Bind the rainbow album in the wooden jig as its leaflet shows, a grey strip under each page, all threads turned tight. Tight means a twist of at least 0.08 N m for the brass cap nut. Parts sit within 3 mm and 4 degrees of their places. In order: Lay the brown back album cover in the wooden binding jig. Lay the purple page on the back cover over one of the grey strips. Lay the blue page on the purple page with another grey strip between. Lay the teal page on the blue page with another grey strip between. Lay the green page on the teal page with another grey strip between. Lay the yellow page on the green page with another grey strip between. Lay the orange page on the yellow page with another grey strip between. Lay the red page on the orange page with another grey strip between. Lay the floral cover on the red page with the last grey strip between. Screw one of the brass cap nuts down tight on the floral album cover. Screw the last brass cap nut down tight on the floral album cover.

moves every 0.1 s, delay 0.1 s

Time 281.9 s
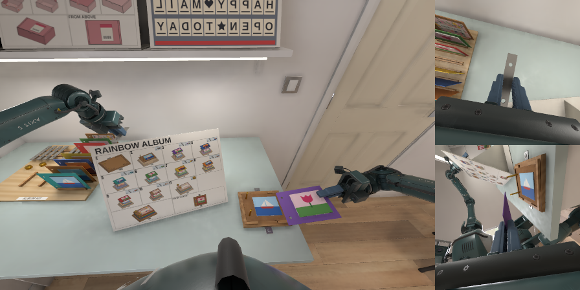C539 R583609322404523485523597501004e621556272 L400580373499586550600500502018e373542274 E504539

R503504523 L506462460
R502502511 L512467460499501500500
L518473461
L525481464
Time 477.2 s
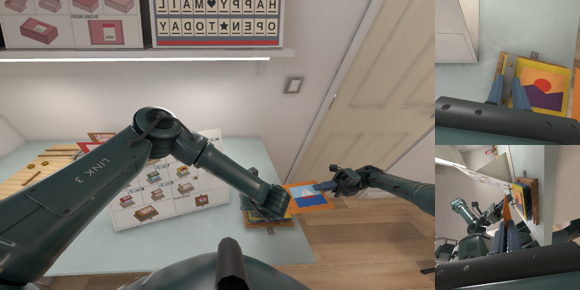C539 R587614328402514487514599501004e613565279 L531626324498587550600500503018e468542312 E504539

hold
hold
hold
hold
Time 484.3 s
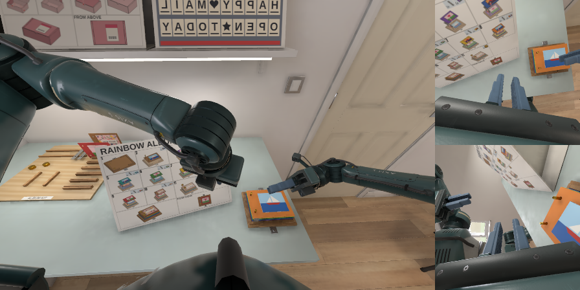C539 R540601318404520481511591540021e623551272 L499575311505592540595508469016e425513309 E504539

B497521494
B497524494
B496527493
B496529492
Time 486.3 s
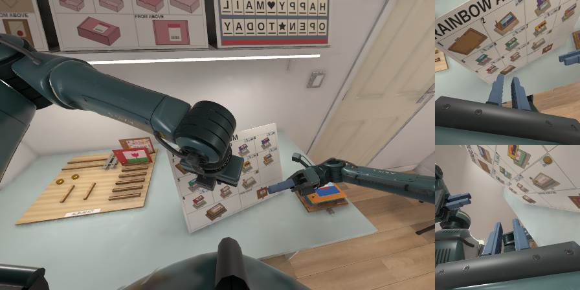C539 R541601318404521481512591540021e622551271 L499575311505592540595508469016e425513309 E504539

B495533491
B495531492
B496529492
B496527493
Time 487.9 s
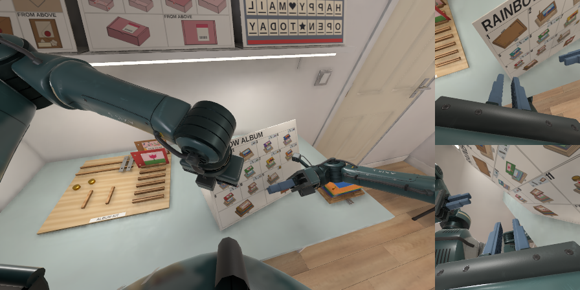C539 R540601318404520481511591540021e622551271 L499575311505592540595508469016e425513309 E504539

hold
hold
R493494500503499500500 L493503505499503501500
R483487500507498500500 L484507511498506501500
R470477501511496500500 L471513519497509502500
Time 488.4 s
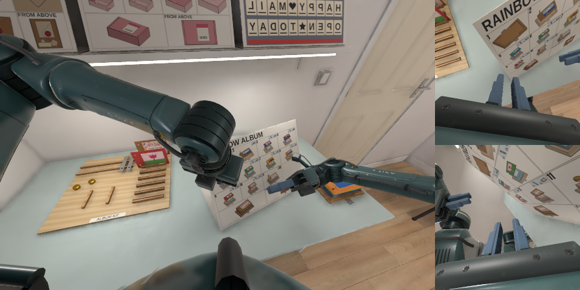C539 R538600318404521481511590542021e622550272 L497576312505592539594509466016e420515309 E504539

R461470502514494500500 L462516525496512503500
R457466502517493499500 L457518528495514504500
R456466501517493499500e487483520 L457518529495515504500
R456466501517494500500 L457518529495515504500e462515478
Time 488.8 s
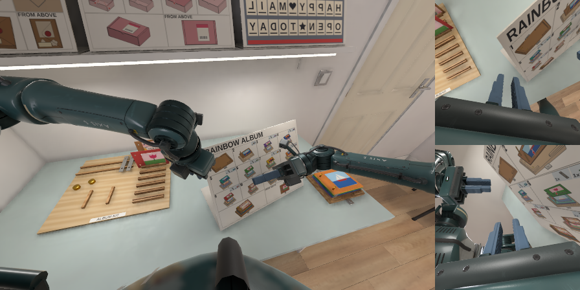C539 R522587319406526477507578562021e618545278 L481583323507594532586511450016e400524302 E504539

R456466501517494500500 L457518529495515504500e469511479
R456466502517494500500 L457518529496515504500
R456467502517494500500 L457519529496515504500
R456469504517493500500 L457517531496515504500
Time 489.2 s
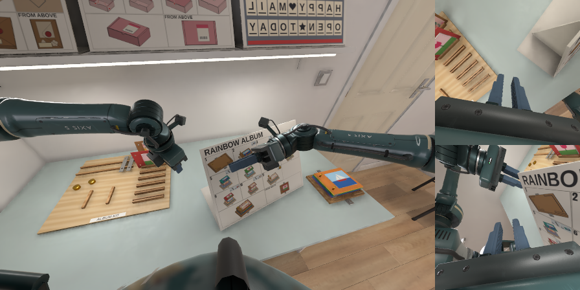C539 R506575319408532476502563578021e612539286 L465590334507596526574512434016e390528295 E504539

R457474508517493500500 L458514532495515504500
R456481514517494500500 L459512533495515504500
R455489519517494500500 L460510535496515503500
R455497525517494500500 L460509537496515503500
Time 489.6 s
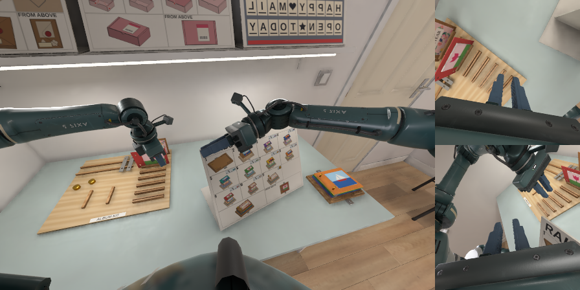C539 R484563324411539476492539592021e594532299 L444597350506599516555511417016e385534291 E504539

R455503529517494500500 L460507538496515504500
R455507532516494500500e447503519 L460507538496516504500e513501512
R457508532516494500500e445504515 L461506537497515504500
R463507528514495500500 L465505534497513504500
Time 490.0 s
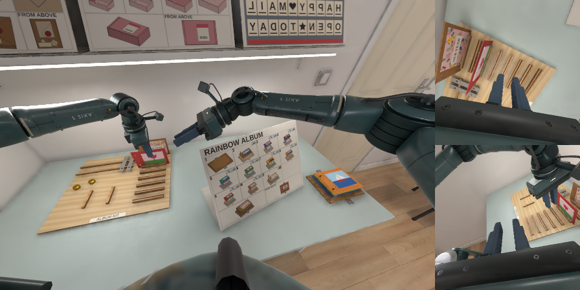C539 R465564336414545477483515597021e571533307 L426600366503600509535507407016e391535296 E504539

R471506522511497500500 L471504528497511503500
R483504514507498500500 L481502519499508502500
R492502507504499500500 L490501510500504502500
R498501503 L497500504
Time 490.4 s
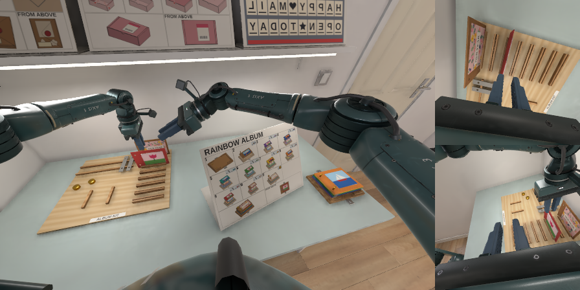C539 R455566344415548479477502597021e560534308 L416601376500600505522505403016e396537301 E504539

hold
hold
L500500500
L499501500
L499504500
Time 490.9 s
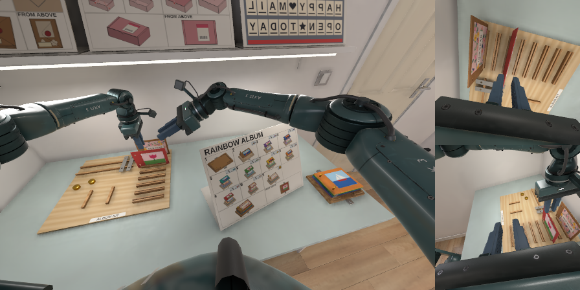C539 R454566344415549480478501597021e559535308 L415602377499600505521506402016e397537301 E504539

L500508501501501500500
L500513501
L499518501502500501500
L499521502
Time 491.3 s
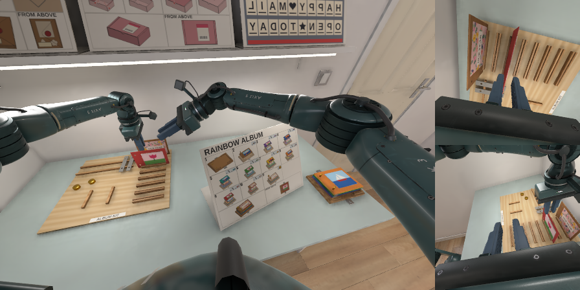C539 R454566344415549480478501597021e559535308 L415606377499600507520507402016e397539302 E504539

L499521502501500500500
L500520502
L500517501
L500511500
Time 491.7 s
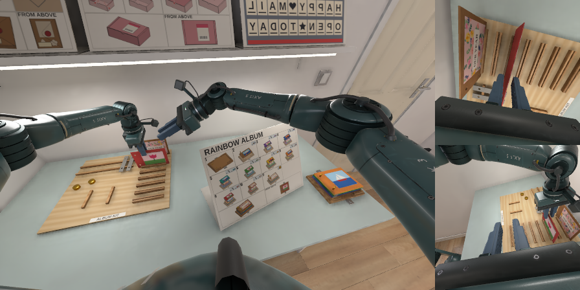C539 R454566344415549480478501597021e559535308 L415614378498600508520508402016e398543302 E504539

hold
L500501500
L500501500500500500484
hold
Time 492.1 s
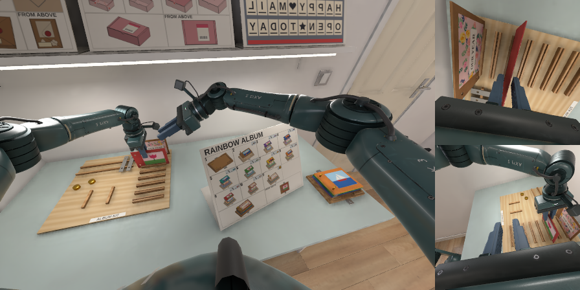C539 R454566344415549480478501597021e559535308 L415616378498600508520508402016e398544303 E504539

hold
hold
hold
hold
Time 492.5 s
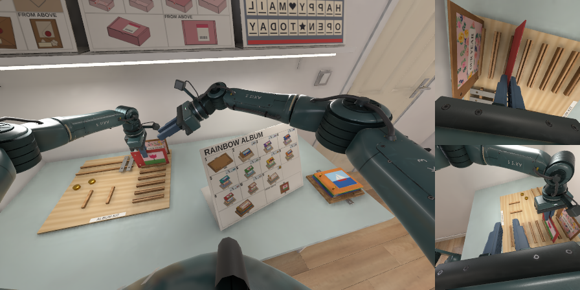C539 R454566344415549480478501597021e559535308 L415617378498600507520507402004e398544303 E504539

L500496502
R499500500 L499492501
R499500501 L494486500
R499501501 L486483499
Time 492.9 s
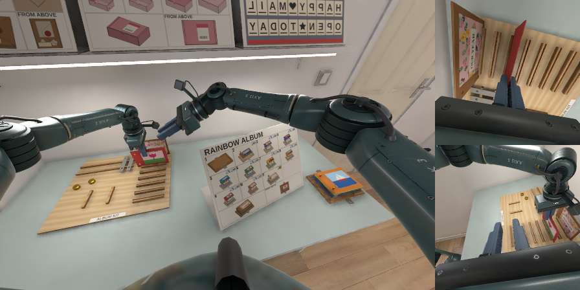C539 R454566344415549480478501597021e559535308 L414615378499600507520507402003e398543303 E504539

R499501500500501500500 L470483496
L458485491
R500500501 L449486489
L447486489
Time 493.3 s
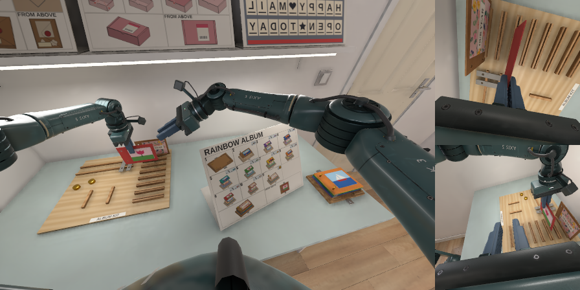C539 R454566345415549481478501598021e559535308 L400608375498600508520508402003e392541298 E504539

L447487489
L450488487500500500500
L461488482
L475489476
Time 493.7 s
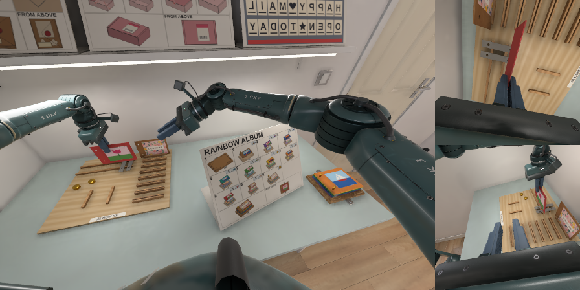C539 R454566345415549481478501598021e559535308 L377602368498600508520508402003e384539289 E504539

L495491467e475493465
L510493459e474492460
L521494453
L527495451
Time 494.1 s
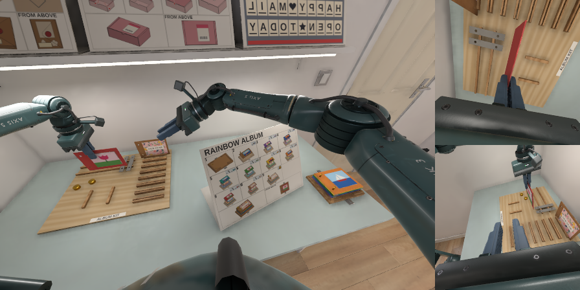C539 R454567345415549481478501598021e559535308 L379599352498600509520509402003e373537273 E504539

L529494451
L530494452
L532492460499500497500
L534489469499500495500
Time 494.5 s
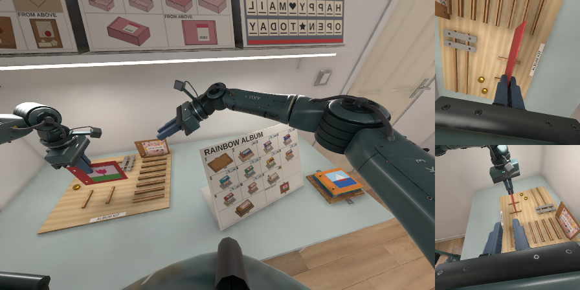C539 R454566345415549481478501598021e559535308 L390596335498600509520509402003e368538260 E504539

R500500500 L538484483499500492500
L542480495499500489500
L546476508499501485500
L548473516500501483500
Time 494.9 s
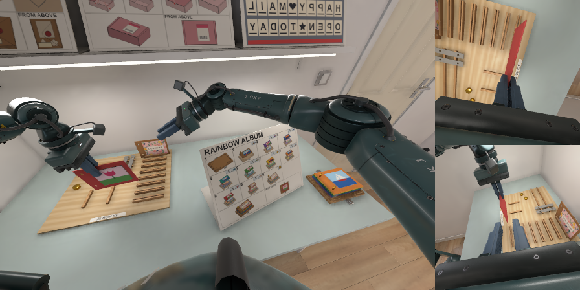C539 R454566345415549481478501598021e559535308 L409588330515599508521505402003e367538258 E504539

L546473519500501483500
L541476518500500485500e508491522
L530482514500500489500e506491515
L518488508500500493500
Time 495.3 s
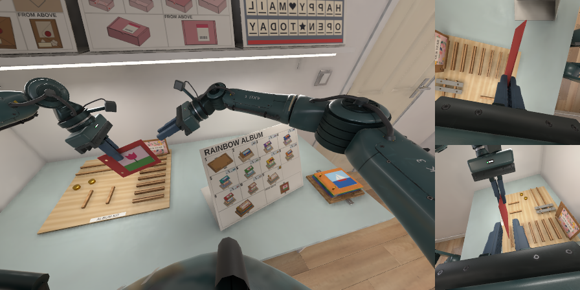C539 R454566345415549481478501598021e559535308 L426578337535593508520500402003e370534267 E504539

L508495504500500496500
hold
L500500500
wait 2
R498501498 L500500500
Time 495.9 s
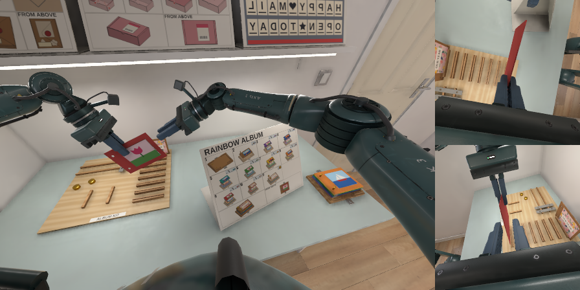C539 R454566345415549481478501598021e559535308 L428576338538592508520500402003e371534268 E504539

R495503495499500501500
R492505492
R489507491498500500500
R486508493
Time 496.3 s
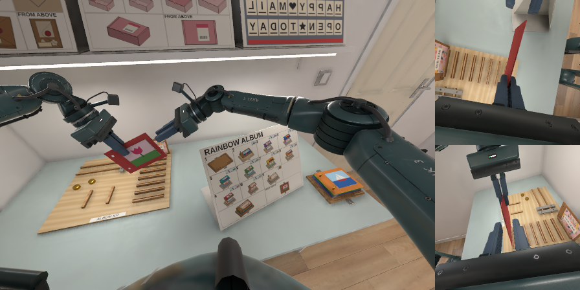C539 R452567343414548480478502598021e558536308 L428576338538592508520500402003e371534268 E504539

R484509495
R484509496
R487507497
R493504498
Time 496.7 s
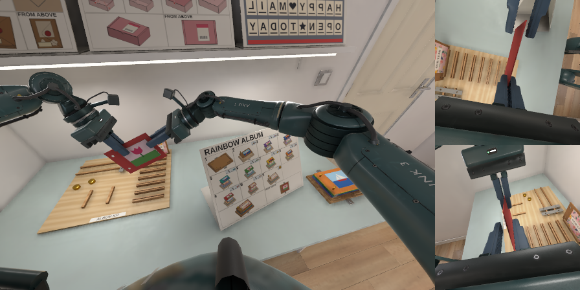C539 R445571340415548479478503598021e552538308 L428576338538592508520500402003e371534268 E504539

R497502499
hold
hold
R500500500500500500479
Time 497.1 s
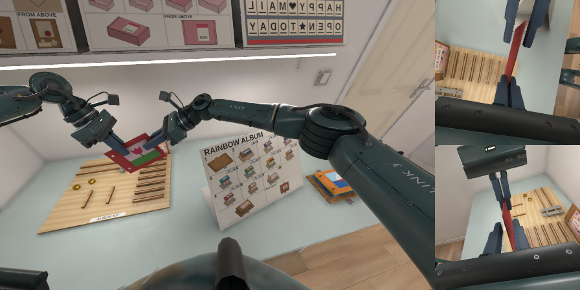C539 R443572340415548480478503598021e552538308 L428576338538592508520500402003e371534268 E504539

hold
hold
hold
hold
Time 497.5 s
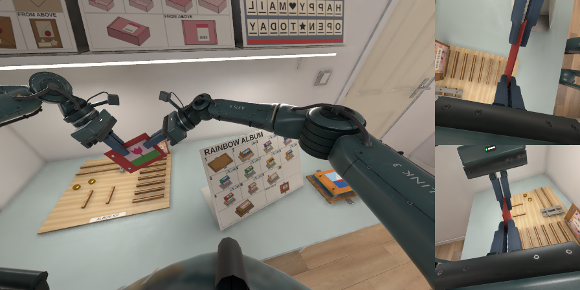C539 R443572340415548480478503598004e552538308 L428576338538592508521500402003e371534268 E504539

hold
hold
hold
L500500500501500500518
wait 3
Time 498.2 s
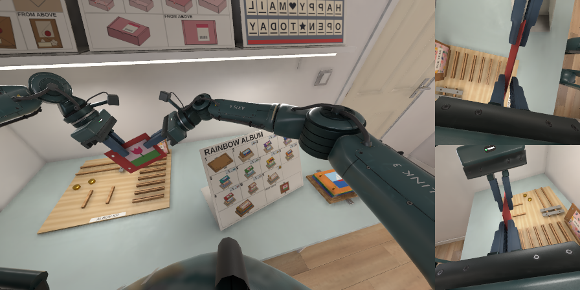C539 R443572340415548480478503598004e552538308 L428576338538592508521500402020e371534268 E504539

hold
hold
L499497500
L496492499
L493486499500499500500
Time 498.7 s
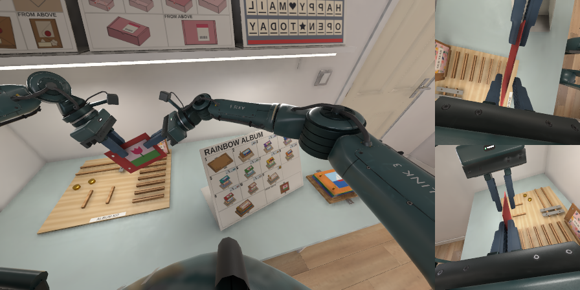C539 R443572340415548480478503598004e552538308 L427575338538592508521500402021e371534267 E504539

L491483499500498500500
R504498498499500500500 L492492501500494500500
R511494493497501500500 L495509504500488500500
R522487486493503500500 L497524508501484499500
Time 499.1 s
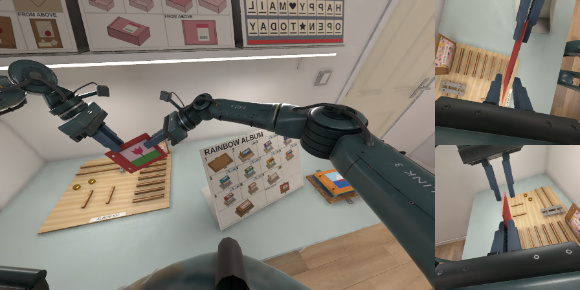C539 R445572339415548479479504598004e552538308 L424571338538592511527501404021e370534266 E504539

R534480479489504500500 L496531510501482499500
R542472472486503501500e551479493 L491535514501480500500
R544472468485502501500 L489532518502479500500
R545473468485502501500 L485530521502479501500
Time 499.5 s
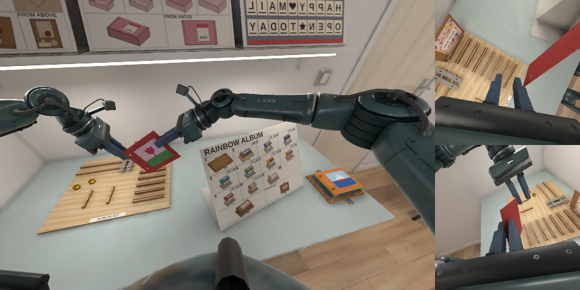C539 R461562329413544479487521597004e575529306 L422585344535591523555501416021e369537263 E504539

R544476472485503501500 L484527522502480500500
R544482476485503501500 L483525524502480500500
R544492480486504500500 L481524524502480500500
R544504486486504500500 L480523524502480500500
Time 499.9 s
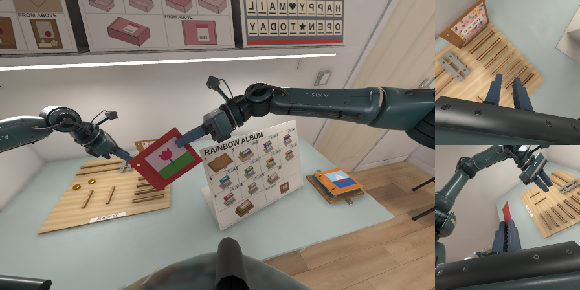C539 R480555318411539476493541591004e595526297 L414596353527590535576502436021e370539266 E504539

R544515491486505500500e536512478 L480524524501480499500
R545524496485505500500e534516477 L480524524501480499500
R545530498486505500500e529520478 L480523524502480500500
R545534499486504500500e526521478 L480523523502480500500e506500515
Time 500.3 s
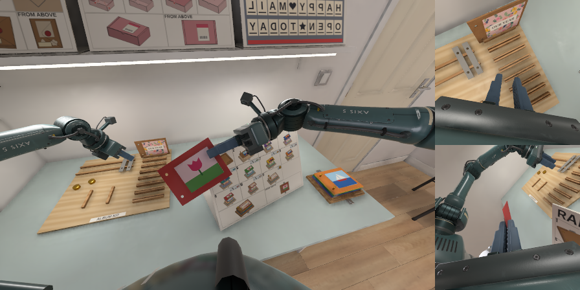C539 R499563316409533476500559581004e610533287 L406606364517589543592502461021e372540271 E504539

R544534499486504500500 L480524523502480500500
R545534501486505500500 L480523524502480500500
R544534500486505500500 L480524522501480500500
R544534500487505500500 L479523522501480499500
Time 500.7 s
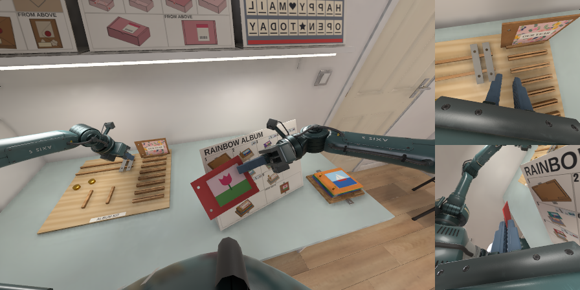C539 R518578316407528476505574567004e619541277 L397616374505588548599501489021e376542279 E504539

R544534500487505500500 L479523523502480499500
R545534501486505500500e510508484 L481522521502482500500
R544534500486505500500e507509487 L485518517501485500500
R540530500488504500500e505509490 L489513512501489500500
